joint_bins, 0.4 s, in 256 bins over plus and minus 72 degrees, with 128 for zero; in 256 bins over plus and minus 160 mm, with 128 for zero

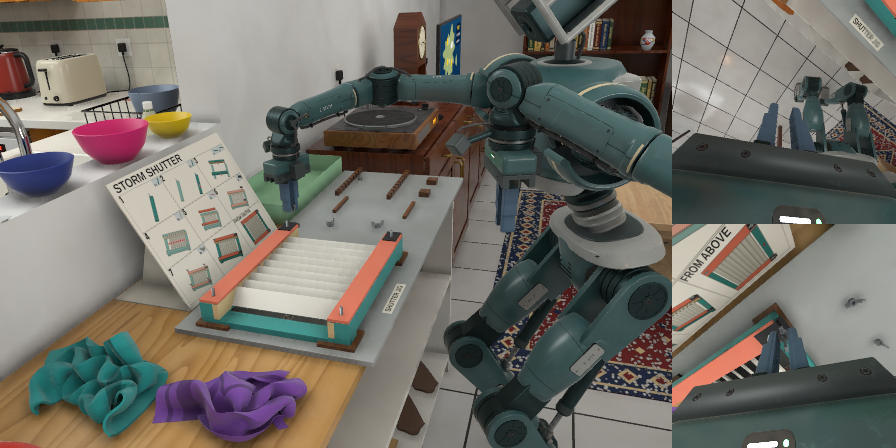R joints 93 24 -101 60 -82 83 -98, 596 -184 112, 0 0 -100, -73 -68 0, 13. L joints 105 90 -74 138 -66 110 -132, 255 330 253, 0 0 -100, -8 -100 0, 18. Torso joints 306. Base. Camera 570 1146 616, -6 -92 -39, -100 8 -5

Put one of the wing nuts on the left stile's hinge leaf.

125 118 129 117 128 128 122 0 128 128 128 128 128 128 128 41 128 128 128 128
